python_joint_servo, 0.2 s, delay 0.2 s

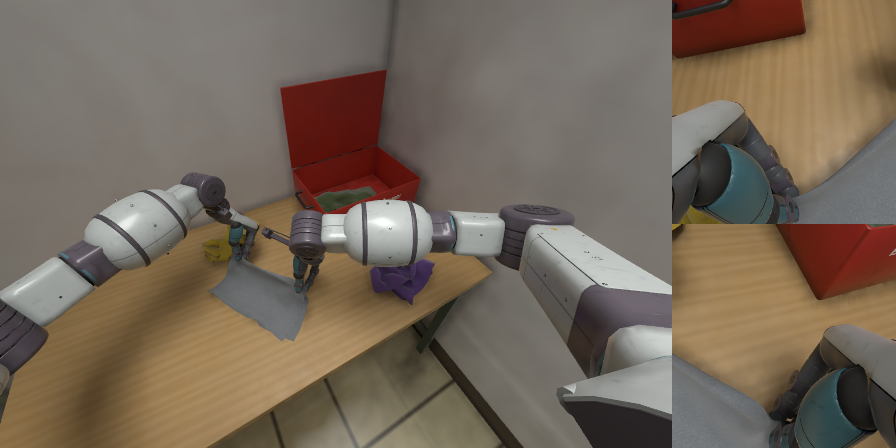R joints 68 35 -86 111 49 -85 113, 541 -5 882, -29 33 -90, 77 -48 -42, 0, tips 20 44 154, 31 61 155, 5 60 154. L joints 65 35 -66 80 71 -78 -8, 689 172 883, -37 26 -89, -58 69 44, 0, tips 22 -47 154, 29 -64 155, 7 -60 154. Torso joints 563. Base. Head -12 45. Camera 115 -17 1546, 69 -15 -71, -21 -98 0
right.servo_j([1.190, 0.615, -1.496, 1.943, 0.856, -1.482, 1.967])
right.gripper.move(0.000)
right.move_thumb(0.020, 0.044, 0.154)
right.move_index(0.031, 0.061, 0.155)
right.move_middle(0.005, 0.060, 0.154)
left.servo_j([1.132, 0.618, -1.157, 1.392, 1.238, -1.364, -0.138])
left.gripper.move(0.000)
left.move_thumb(0.022, -0.047, 0.154)
left.move_index(0.029, -0.064, 0.155)
left.move_middle(0.007, -0.060, 0.154)
torso.move(0.563)
base.move(0.000, 0.000, 0.000)
head.move(-0.211, 0.786)

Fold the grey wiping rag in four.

right.servo_j([1.166, 0.633, -1.483, 1.866, 0.885, -1.408, 1.893])
right.move_thumb(0.025, 0.076, 0.141)
right.move_index(0.028, 0.041, 0.146)
right.move_middle(0.007, 0.051, 0.149)
left.servo_j([1.142, 0.536, -1.174, 1.265, 1.225, -1.362, -0.173])
left.move_thumb(0.025, -0.080, 0.141)
left.move_index(0.029, -0.041, 0.145)
left.move_middle(0.007, -0.051, 0.150)
